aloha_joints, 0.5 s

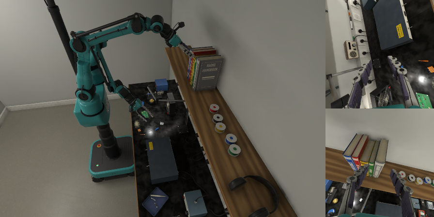R joints 10 13 72 13 43 163, 708 -263 767, 74 2 -67, 3 -100 0, 66. L joints -56 41 159 -22 50 146, 436 -292 276, 60 -37 -71, -77 0 -64, 50. Torso joints 401. Camera 378 -1183 1278, 13 69 -72, 98 -18 0
[-0.980, 0.717, 2.773, -0.389, 0.877, 2.552, 0.43, 0.178, 0.234, 1.262, 0.223, 0.755, 2.840, 0.57, 0.401]

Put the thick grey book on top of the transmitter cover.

[-0.979, 0.718, 2.772, -0.388, 0.877, 2.550, 0.43, 0.151, 0.413, 1.253, 0.177, 0.747, 2.904, 0.57, 0.401]
